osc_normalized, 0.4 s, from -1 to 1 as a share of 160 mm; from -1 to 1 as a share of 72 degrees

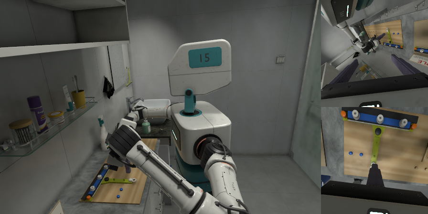R 396 -129 86, 1 -1 -100, -26 -96 0, 0. L 381 171 424, 16 -86 -48, 39 50 -77, 128. Base. Camera 296 804 765, -11 -94 -33, -99 13 -7

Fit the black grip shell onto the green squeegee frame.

[0.035, -0.418, 0.128, 0.003, 0.003, -0.057, 0.34, 0.000, 0.000, 0.000, 0.000, 0.000, 0.000, -1.00, 0.000, 0.000, 0.000]
